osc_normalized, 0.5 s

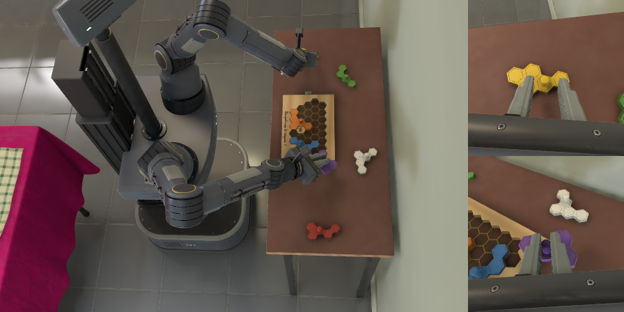R 552 -146 843, 68 48 -56, 58 -81 1, 11. L 491 270 814, 17 67 -72, 97 -25 0, 30. Base. Camera 519 -868 2386, -14 42 -89, 99 7 -13

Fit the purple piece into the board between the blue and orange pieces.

[-0.163, 0.237, -0.004, 0.009, -0.003, 0.560, 1.00, 0.000, 0.000, 0.000, 0.000, 0.000, 0.000, 0.46, 0.000, 0.000, 0.000]
